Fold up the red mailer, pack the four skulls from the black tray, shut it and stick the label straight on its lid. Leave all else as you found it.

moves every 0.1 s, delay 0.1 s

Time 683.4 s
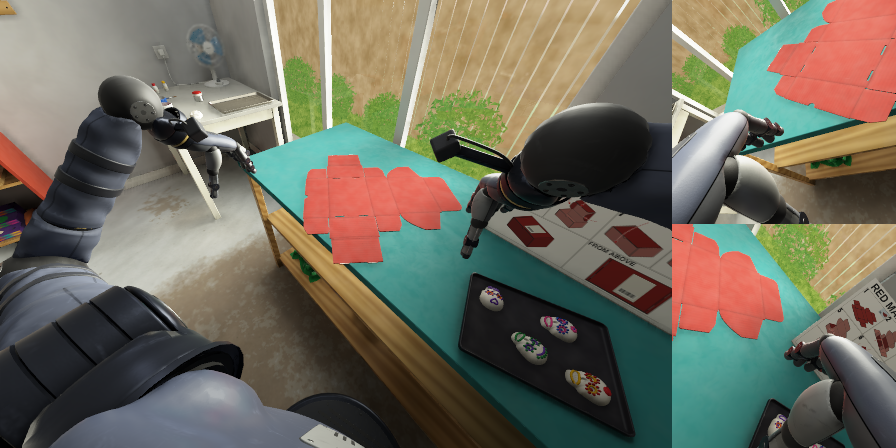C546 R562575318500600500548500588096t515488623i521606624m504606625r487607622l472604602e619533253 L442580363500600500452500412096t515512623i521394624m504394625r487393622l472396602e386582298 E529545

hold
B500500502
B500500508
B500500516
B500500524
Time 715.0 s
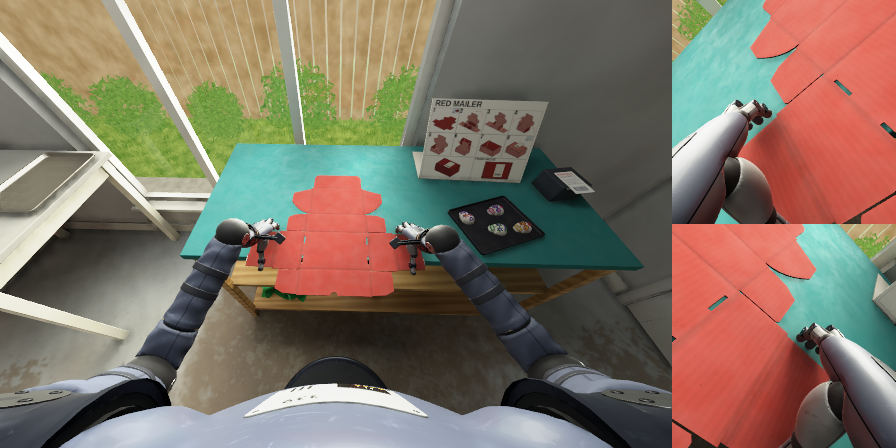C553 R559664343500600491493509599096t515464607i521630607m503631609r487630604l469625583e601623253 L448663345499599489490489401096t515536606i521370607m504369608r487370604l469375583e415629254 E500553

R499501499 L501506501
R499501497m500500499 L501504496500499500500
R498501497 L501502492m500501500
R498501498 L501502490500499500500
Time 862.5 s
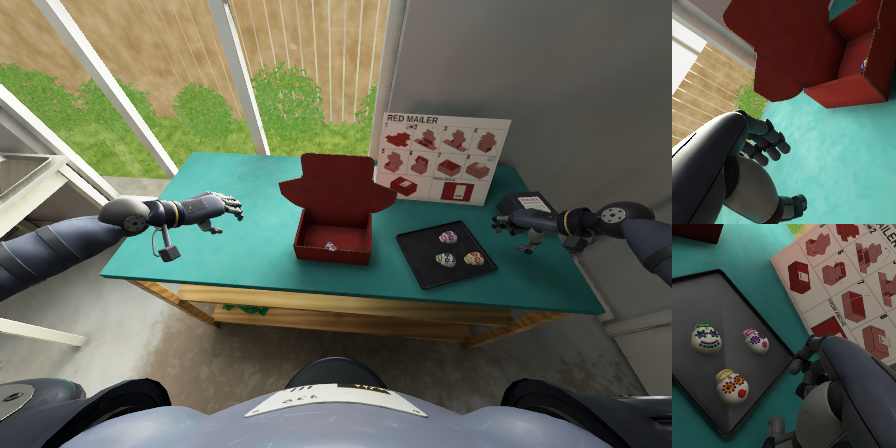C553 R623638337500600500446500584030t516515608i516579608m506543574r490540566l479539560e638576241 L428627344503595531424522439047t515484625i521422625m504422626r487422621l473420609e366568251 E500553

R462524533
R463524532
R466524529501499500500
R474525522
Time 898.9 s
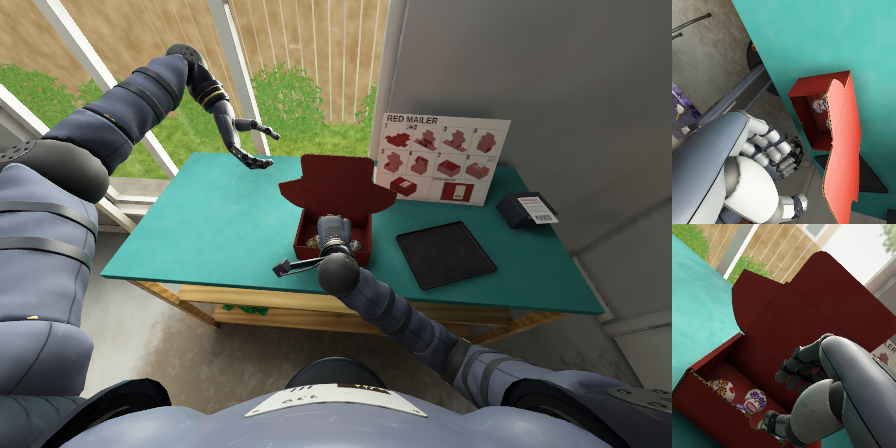C553 R497628332497593537494463593032t515523625i521570625m504570625r487570621l473572609e563633261 L462588370593538497532425558047t515484625i521422625m504422626r487422622l473420609e408555309 E500553

L500531500
L500519500
L500506500
hold
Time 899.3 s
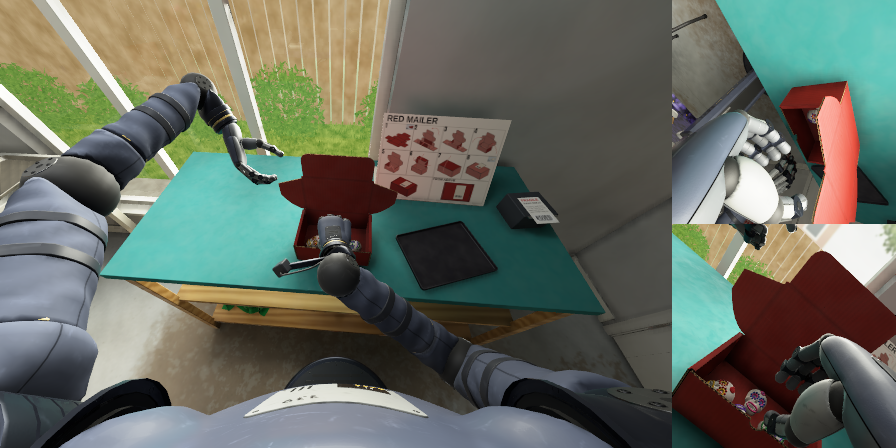C553 R497628332497593537494463593032t515523625i521570625m504570625r487570621l473572609e564633261 L462598370593537497532425558047t515484625i521422625m504422626r487422622l473420609e408561309 E500553

hold
R494513502 L513505500e505500504
R488526505 L526511500499500500500e511502506
R488529505 L530512500
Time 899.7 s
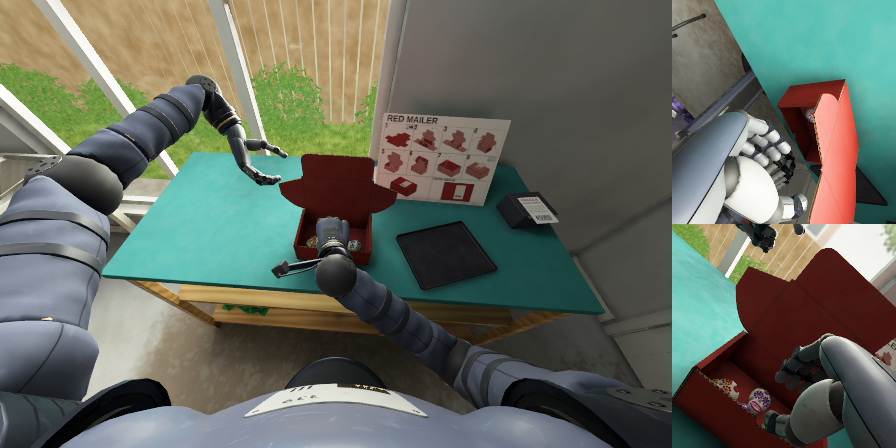C553 R495631333497593537493463593032t515523625i521570625m504570625r487570621l473572609e564633261 L466600371593537497532425558047t515484625i521422625m504422626r487422622l473420609e409561309 E500553

R491527504 L527511501
R495524501 L523509500
R498521499t500503500i500497500m500496500r500497500l500497500 L520507499
R500514500t501508498i500496499m500498499 L519507499
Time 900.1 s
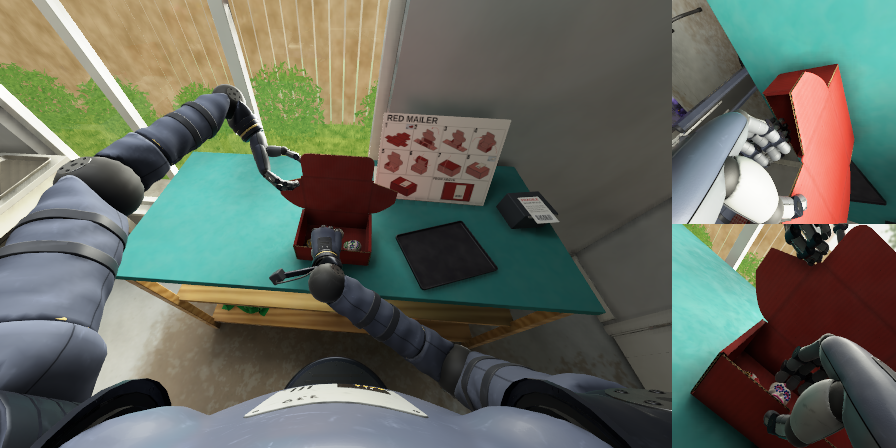C553 R492643334497593537494463593032t515523625i521570625m504570625r487570621l473572609e563634258 L478604371593537497532426559047t515484625i521422625m504422626r487422622l473420609e414563311 E500553

R500508500t500504500i500497500m500497500r500497500l500497500 L518507499
Rt500504500i500495500m500495500r500495500l500495500 L518507499
Rm500496501 L517507499
Rt500499500i500499500m501500500 L511504499
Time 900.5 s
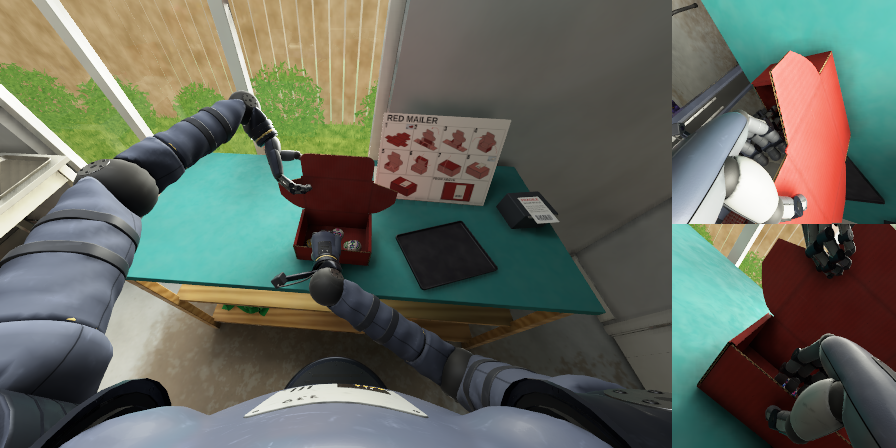C553 R492646334497593537494463593021t515529624i521565625m504565625r487565622l472568609e563634256 L486608370593537497532426559047t515484625i521422625m504422626r487422622l473420609e418565313 E500553

Rt500510498i500495499m500498499 L503501500
Rt500502500i500499500m500498500
R500500500t500507498i500496499m500497499r500496500l500495500
Rt500499501i500499500m500498500r500497500l500497500
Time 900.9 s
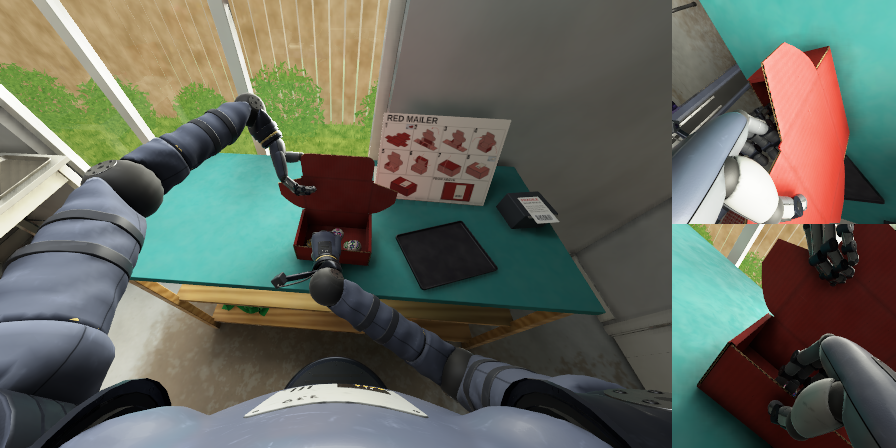C553 R492646334497593537494463593013t515534624i521562625m504563625r487563621l472565609e564634256 L488608370593537497532426559047t515484625i521422625m504422626r487422622l473420609e420566313 E500553

Rt500502500m500499500r500496500l500496500
Rt501511497i500494498m500497499
Rt500499500i500501500m500501500l500499500
Rt501508497i500496499m500498499
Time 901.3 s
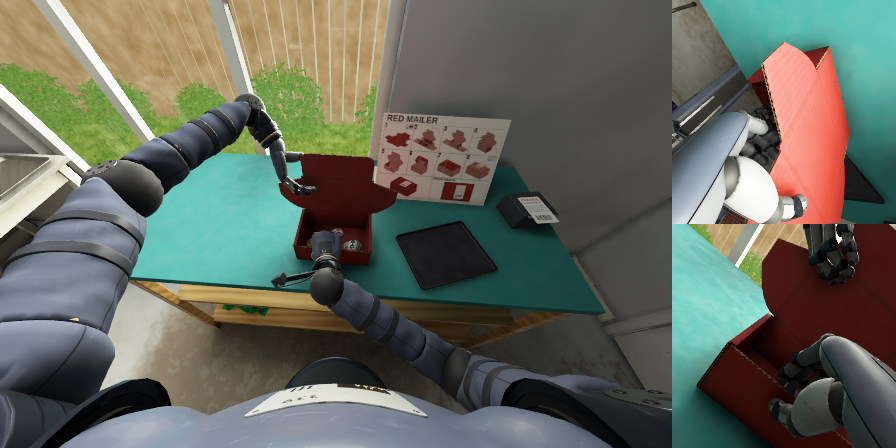C553 R492646334497593537494463593005t516539623i521558624m504561624r487559622l472561609e564634256 L487608370593537497532426559047t515484625i521422625m504422626r487422622l473420609e420566313 E500553

Rt501515494i499492498m500496499r500498500l500498500
Rt502522491i499488496m500493498r500501500l501500500
Rt502518492r500498500l500498500
Ri500486495m500496499r500497500l500497500
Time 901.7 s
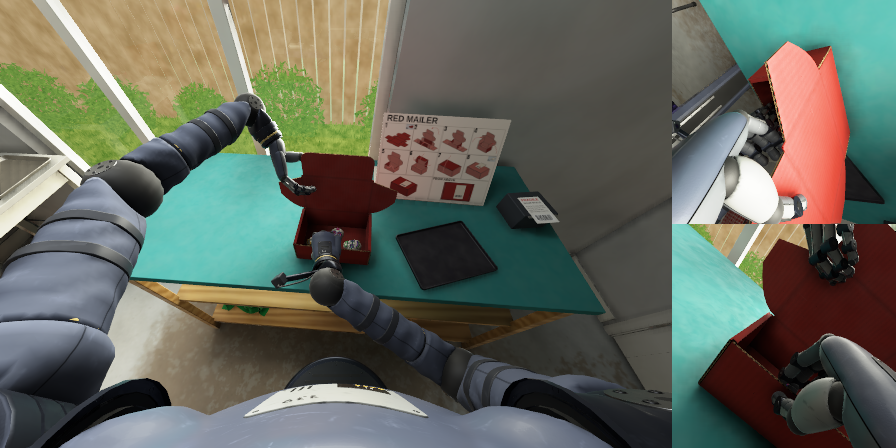C553 R492646334497593537494463593000t516545621i520558624m504557623r487558622l473560609e564634256 L487608370593537497532426559047t515484625i521422625m504422626r487422622l473420609e420566313 E500553

hold
Rt501515493i500485494m500496499r500497500
Rt501516493i499484494l500498500
Rm501496499
hold
Rt501518492i498484493m501495498r500498500l500499500
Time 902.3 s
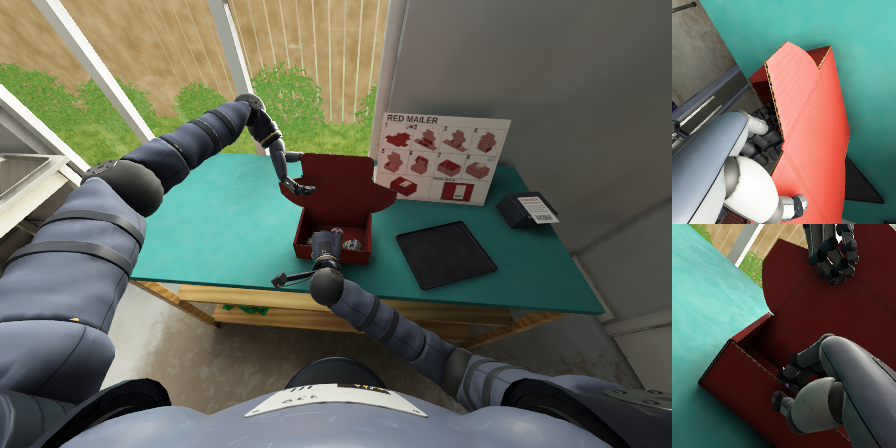C553 R492646334497593537494463593000t517544621i521557625m504556624r487554622l472556609e564634256 L487608370593537497532426559047t515484625i521422625m504422626r487422622l473420609e420566313 E500553

hold
L500500500502501500500
Rr501496498l500499500 L501498499510504500500
L501496498519507500500
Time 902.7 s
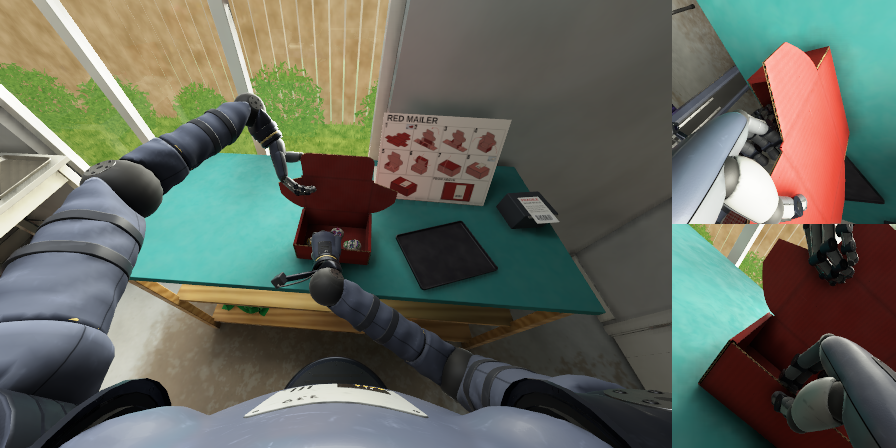C553 R492646334497593537494463593000t516544622i519557625m505556624r487554622l472555609e563634256 L488608370593538497533424556047t515484625i521422625m504422626r487422622l473420609e420566313 E500553

L500496497523508499500e473494489
L500497496524508499500
L500498495524507500500
L500499494524506500500
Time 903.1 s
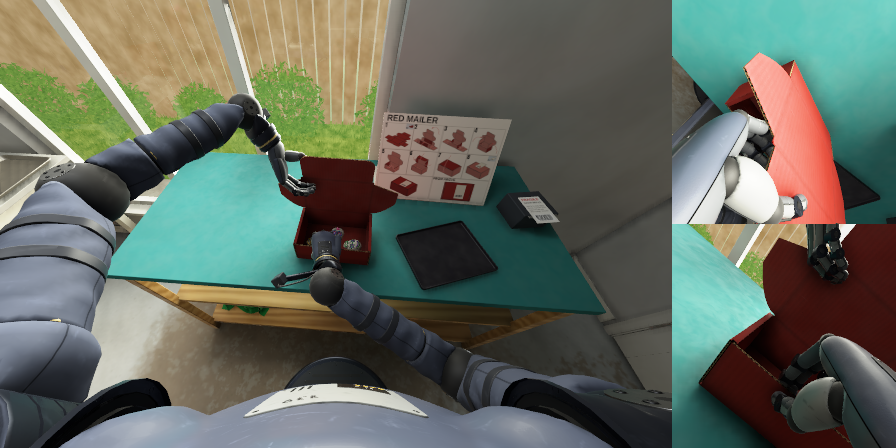C553 R492646334497593537493463593000t516544622i519557625m505555624r488553621l472554609e564634257 L488607369593538499537410522047t515484625i520422625m504422626r487422622l473420609e409564309 E500553

L500500493525505500500i501500500
Ri501483493m500495498r500498499 L499501493525505500500t498500499
L499502494525504501500t497499499
L499503494526503501500
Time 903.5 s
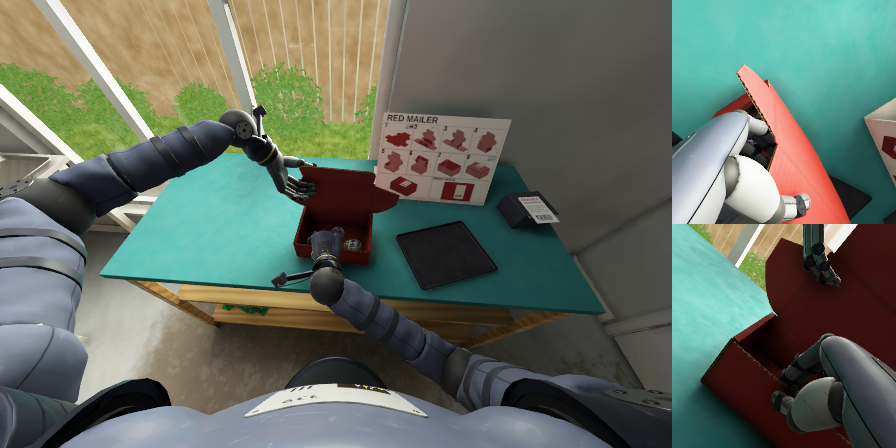C553 R492646334497593537493463593000t516545622i519557625m505555624r488553621l472554609e564634257 L488607366593537505537408485048t519485625i519423625m504422626r487422622l473420609e398565302 E500553

L498503494527503501500t493499500
L498503495527502501500t491499500i503499501
L498504496527501501500t489499500e486506485
L499505496527501502500t488499499i504497501
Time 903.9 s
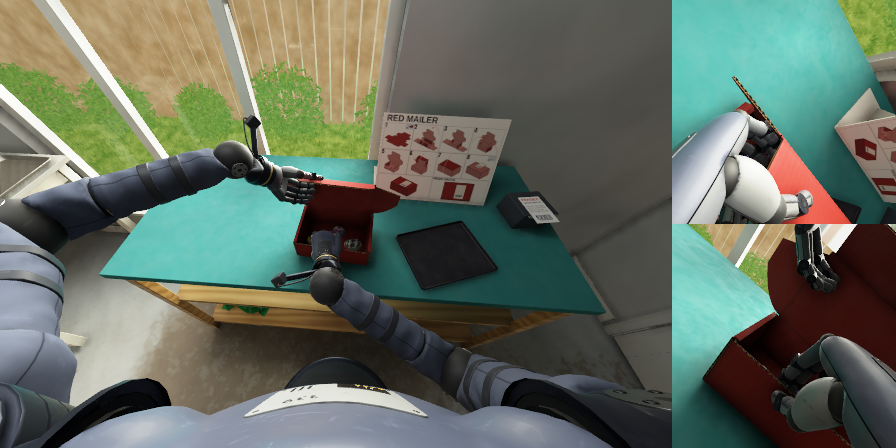C553 R492646334497593537494463593000t517545622i520558625m505555624r488552621l472554609e563634257 L488609363593533515537421451045t522484624i518425625m504422626r487422622l473420609e390568295 E500553

Rt499517492i500482492r500498499 L500506495526500502500t488499499i504497501
L500506496527500502500t487500499i505496501e495534482
L500507497527500503500i505495500e499545478
L500508498526500503500t490500499e503551474
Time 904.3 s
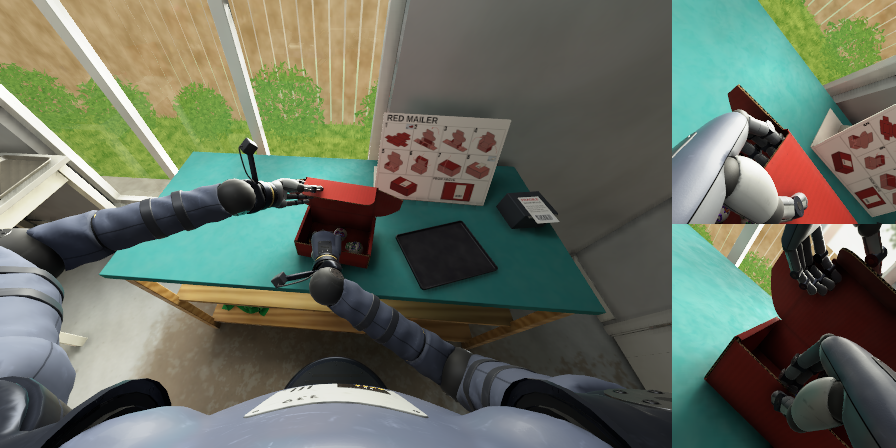C553 R492646334497593537494463593000t517545622i519558625m505555624r487551620l472554609e563634257 L488611362592528527538447424045t515484624i521424626m504422626r487422622l473420609e386576288 E500553

L500508498524499503500e508551472
L500508499522499503500t494500499i502495500e511549471
L499508500518499502500t496500499e513542473
L499506501513499501500t497500500i501496500e512532479
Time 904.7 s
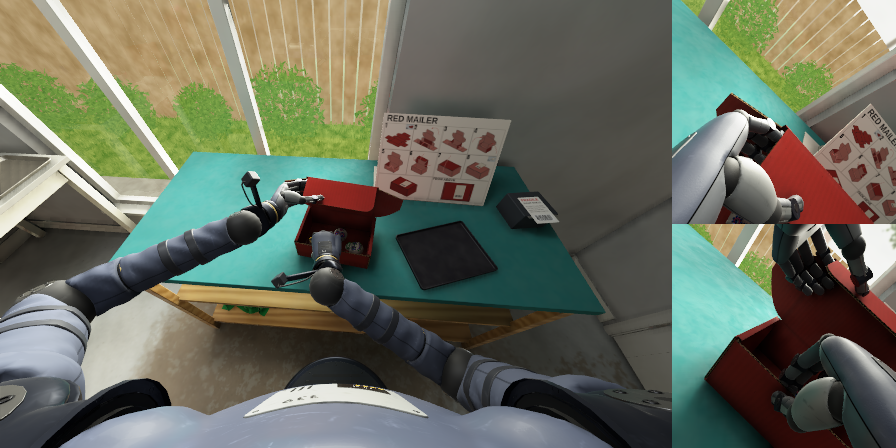C553 R492646334497593537494463593000t516545622i519558625m505555624r487551620l472554609e564634257 L488613361591521535539478411047t511484624i524422625m504422626r487422622l473420609e389597277 E500553

L499503502504499501500t497500500i500496500e507516490
L499500502495499500500t497499500
L500497503486499498500t498499500
L499495503478500497500i499497501
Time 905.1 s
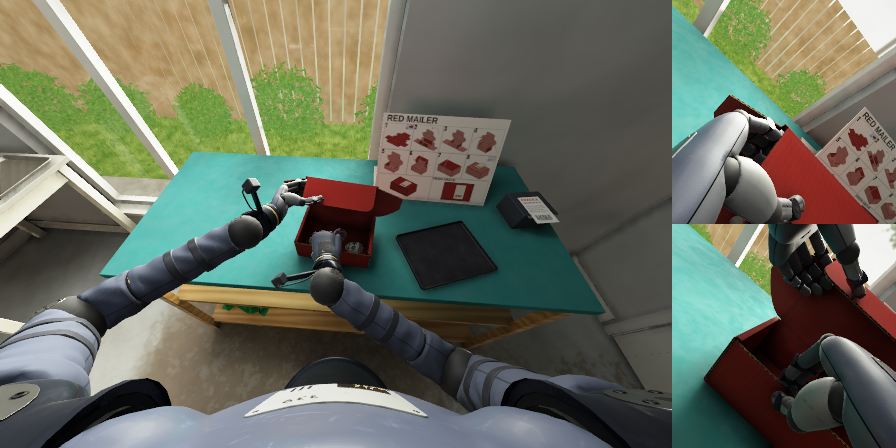C553 R492646334497593537494463593000t516544622i519558625m505555624r487551620l472554609e564634257 L488613361591520536540478411048t512484624i523421625m504422626r487422622l473420609e391604273 E500553

Rt499517492i501481492m500495497r501500500 L499494503475500497500t499500500i499498500
L499494503475500498500t500499500i498500500
L500494503475501498500i498502500
L499494504475501498500t501498500i499503500e502472521
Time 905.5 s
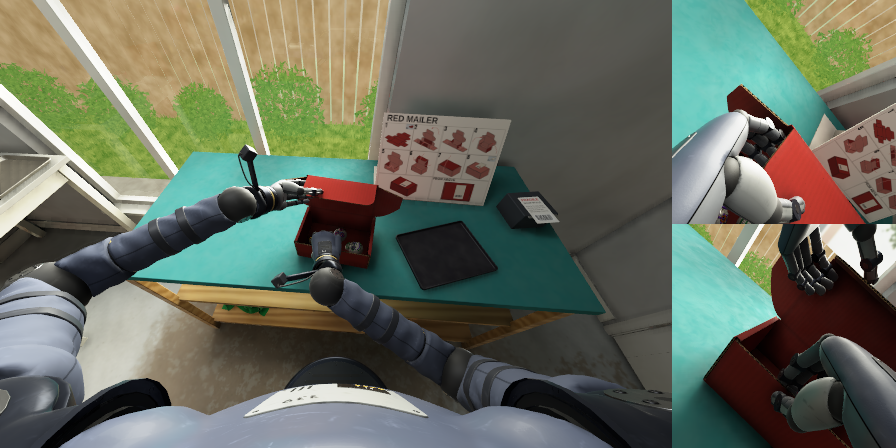C553 R492646334497593537494463593000t517544622i520558625m504554624r488552621l472554609e563634256 L488611362592527527538445425050t512486624i522419625m504422626r487422622l473420609e389591282 E500553

L499494504474500499500t501497500
L498494504475500499500t502497500
L492492501481500500500
L483490498488500500500t502497500
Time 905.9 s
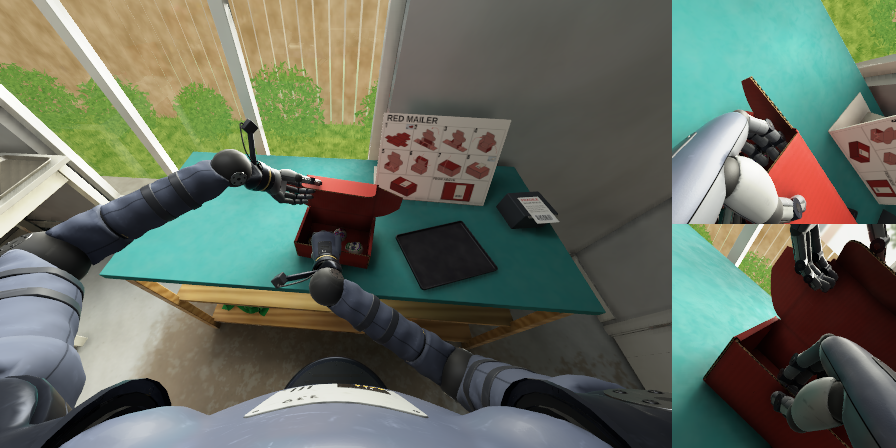C553 R492646334497593537494463593000t517544622i521557625m504554624r488552621l472554609e563634256 L487608363593533516536421451048t514485624i521422625m504422626r487422622l473420609e391581290 E500553

L475489495
L472490495t501499500
L481493497t500501500
hold
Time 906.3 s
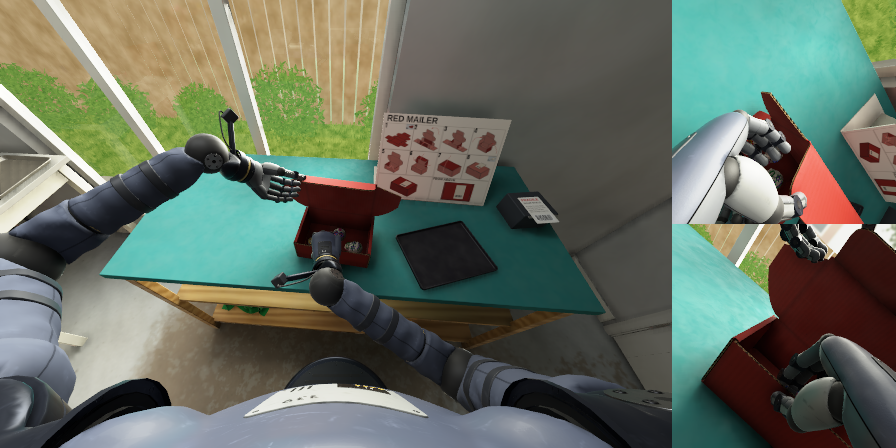C553 R492646334497593537494463593000t517544622i521557625m504554624r488552621l472554609e564634257 L476604362593534514536417457046t515483624i521422625m504422626r487422622l473420609e386577287 E500553

hold
L502501500499500500500
L500500500
Lt500501500
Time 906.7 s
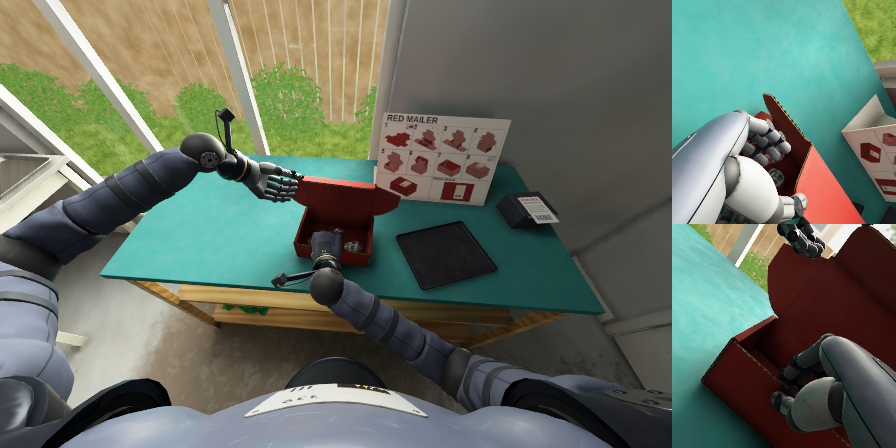C553 R492646334497593537494463593000t517544622i521557625m504554624r488552621l472554609e563634256 L476604361593534513536417458047t515484624i521422625m504422626r487422622l473420609e385577286 E500553

Rt498513494i500486494m500497498 L498499500
Rt499505498i500495498m500499499 L487495498
R500499500t500499500i500501500m500501500r500501500l500501500 L475491496501501500500
R500495500501501500500t500498500i499502500m500502500r500503500l500503500 L471491497503502501500
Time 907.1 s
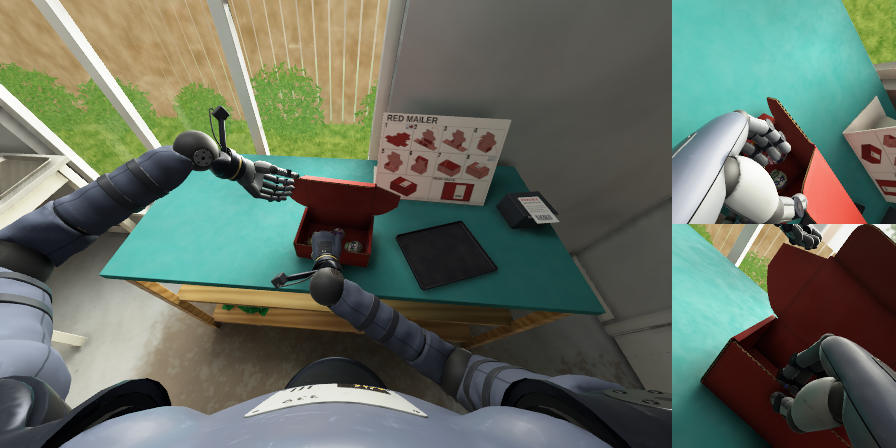C553 R492646334497593537494463593000t517543622i522558625m504555624r488552621l472554609e563634256 L472602361593534513536417457047t515484624i521422625m504422626r487422622l473420609e383576285 E500553

R499488500501502500500t500497500i499503500m500503500r500504500l500504500e496499505 L473494500506503501500t500499500r500501500l500501500
R499479501500503500500t500496500i500504500m500504500r500505500l500505500e490498509 L479499506513507502500t500493499i500504499m500502499e489496485
R502472502499504501500t499484501i500511500m500512501r500515501l500514500e488498509 L483504511520510504500t500497500i500504500m500503500r500503500l500503500
R516472502499505507500i500509500l500513500 L486507513524512505500t500492499i500504499m500503499
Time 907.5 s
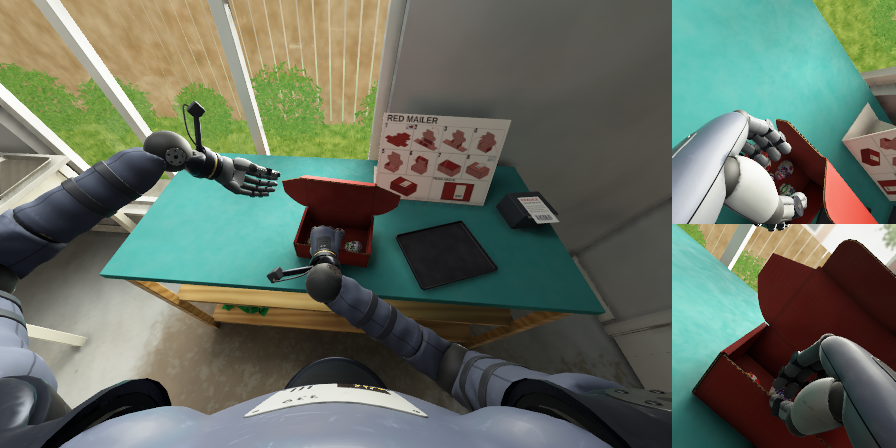C553 R492639335498593538497462593006t517539622i521562625m504559624r488557621l472559609e561634258 L461601362593535511534426442043t515481624i521424625m504423625r487423622l473421609e378574278 E500553

R532477501498504514500t499487502m500509501l500511500e524500494 L487508513525513505500t500499500i500502500m500502500r500503500l500503500
R546482500497503519500i500502500r499505500l501505500e546498489 L487508513526513504500t500495500i500502500
R556484500498503523500t499498501e557496480 L488508513526513504500t501489498i500506500m500503500r500503500l500503500
R559485500498503525500e559492471 L488508513526513505500t499500500i500500501m499500500
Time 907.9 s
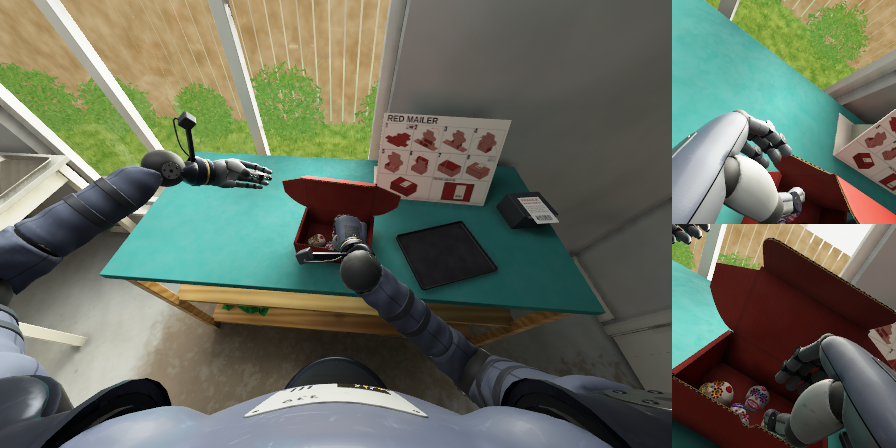C553 R507629335479591535511466594030t516524624i521570625m504569625r488570622l472572609e571633257 L455605368592538506523456413036t515477624i521427625m504426625r487426622l473424609e377577274 E500553

R558485500497503526500e559486467 L488508513525512505500t500493499i500504500m500503500r500503500l500503500
R557485503497503525500e557480468 L489509512523511504500t499505501i500500501
R555486507498503525500e552476471 L493510510520510504500t500495499i500504499m500502500
R551486517498503526500 L502511507514507503500t500505501i500499500m500501500
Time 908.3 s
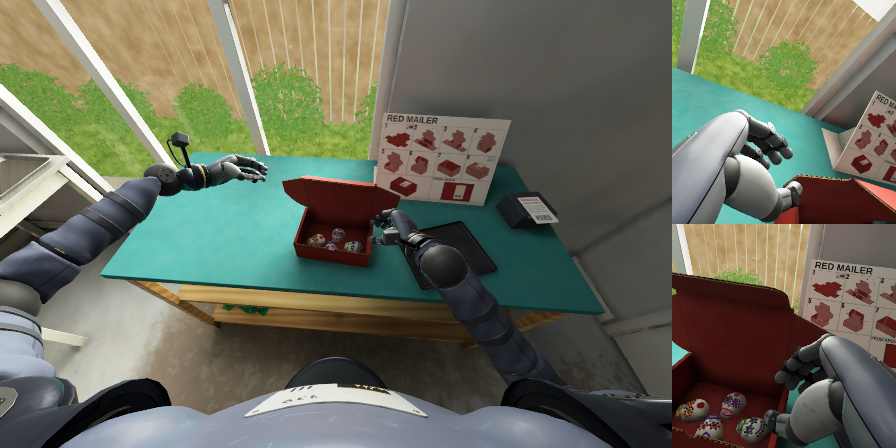C553 R531622336447578534526477594031t515524625i521570625m504570625r487571622l473573609e597627243 L450609374591542504508492401028t515473623i521430626m504429625r487429622l473427609e379585273 E500553

R548486527497503526500 L511512504507503501500i500499500
R546486532497503526500 L515513502
R541488533498503524500t500499500 L515512501
R521495533499502516500 L510507500
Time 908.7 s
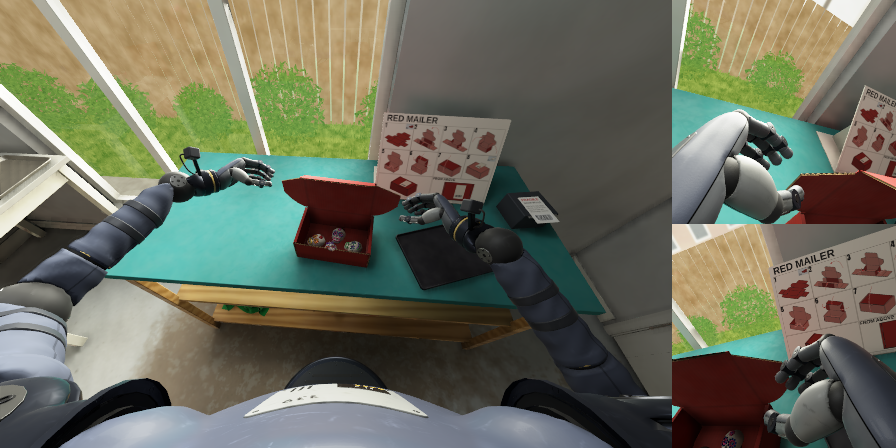C553 R551615347422552534536494593031t515524625i521570625m504570625r487571622l473573609e614616239 L454614375590543504504501400032t515476624i521430625m504429625r487429622l473427609e384592274 E500553

R500503531500501508500
R493504519
R496502506
hold
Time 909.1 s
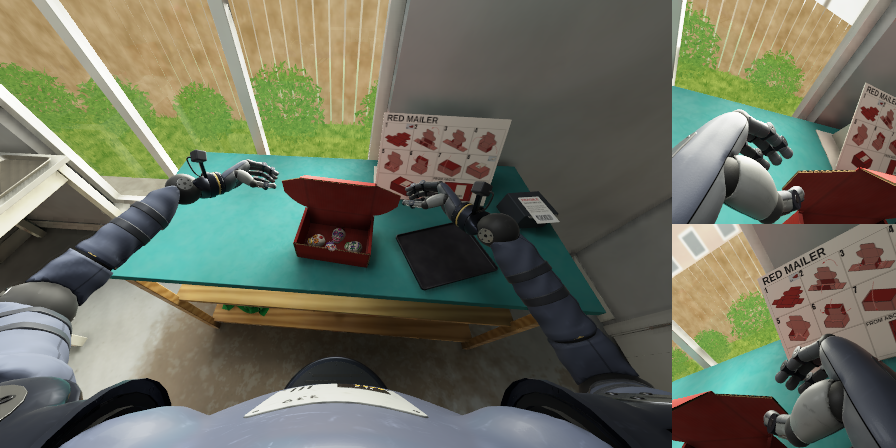C553 R553615358417543534537498593031t515523625i521570625m504570625r487571622l473573609e614615246 L456615375590543504504501400032t515477624i521430626m504429625r487429622l473427609e385593274 E500553

hold
hold
hold
R499501500
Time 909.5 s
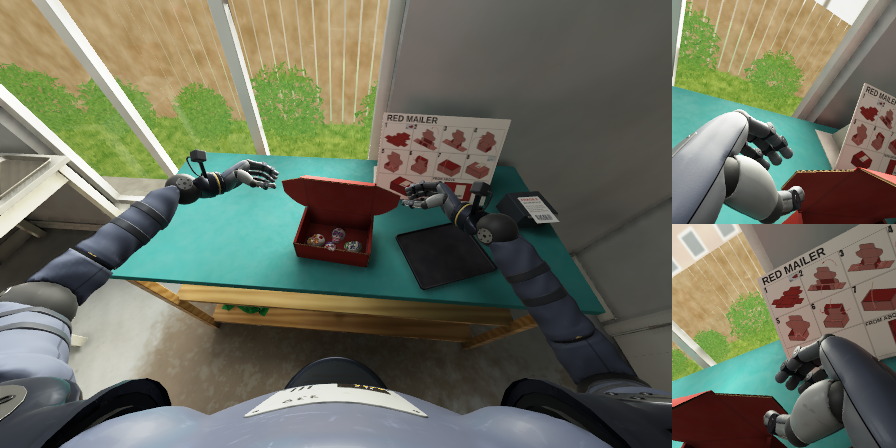C553 R553615358417543535538498593031t515523625i521570625m504570625r487571622l473573609e614615246 L456615375590543504504501400032t515477624i521430626m504429625r487429622l473427609e384593275 E500553

L499500500
hold
hold
hold
R491504504499500500500 L510504502
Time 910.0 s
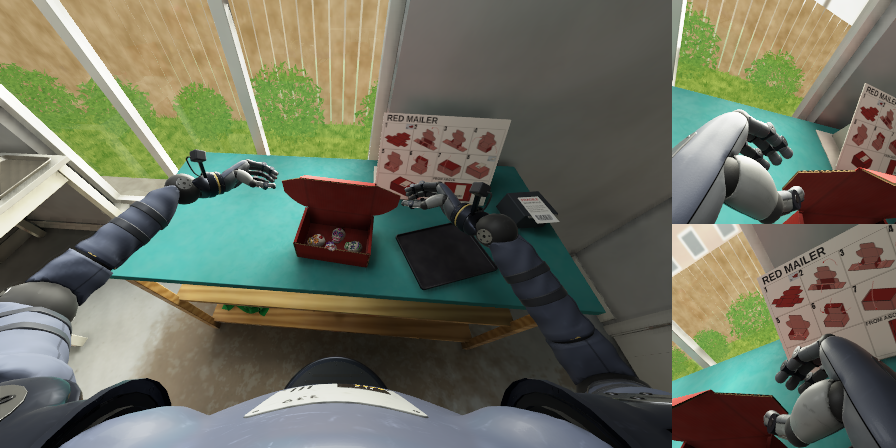C553 R553615358417543535538498593031t515523625i521570625m504570625r487571622l473573609e614615246 L456615375590543504504501400032t515477624i521430626m504429625r487429622l473427609e385593275 E500553

R483509508t500501500r500499500 L519508503
R482510509 L522510504
R485509508 L519509503499500501500
R491505504 L512505501
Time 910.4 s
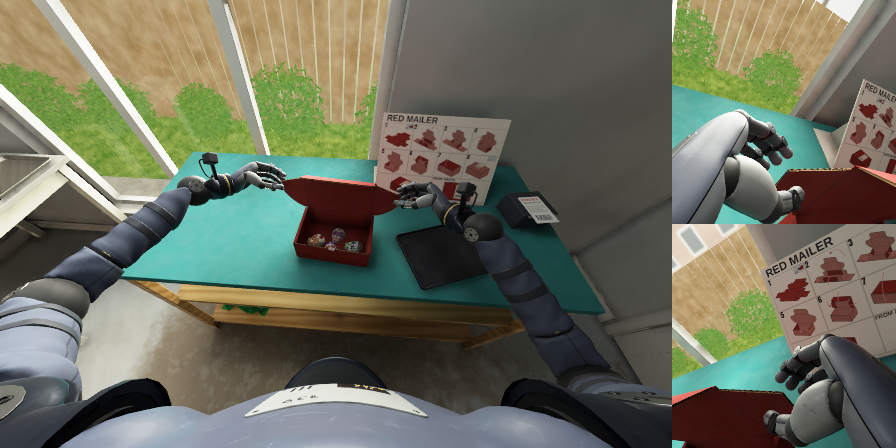C553 R548618361417544534537499593031t515524625i521570625m504570625r487570622l473573609e608619249 L462618376590543504504501400032t515477624i521430626m504429625r487429622l473427609e388595277 E500553

R497501501500500500500 L504501500
hold
Rt500504500i500496500m500497501r500496500l500496500 Lt500496500i500505500m500503500r500504500l500504500
Rt500504499i500498500m500500501 Lm500504500
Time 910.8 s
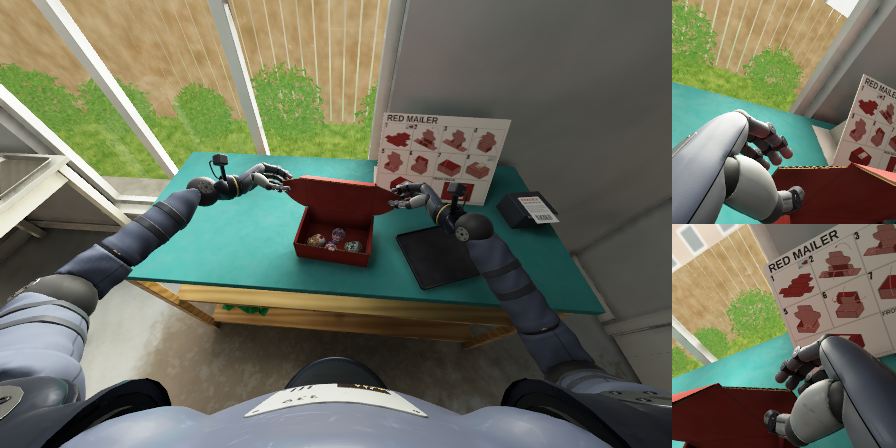C553 R545619362417544534537499593030t515524625i521570625m504570625r487570622l473573609e606620251 L465619377590544503504500400032t515477624i521430626m504429625r487429622l473427609e389595279 E500553

Rt501509498i500496499m500498499 Li500504500m500504500
Rt500502500i500499500m500499500 Lt500497499i500502499m500501500
Rt500504499i500497499m500497499r500496500l500495500 Lt500498500i500504500m500502500r500503500l500503500
Rt499501501i500497500m500496500 Lt500497500m500504500r500504500l500505500
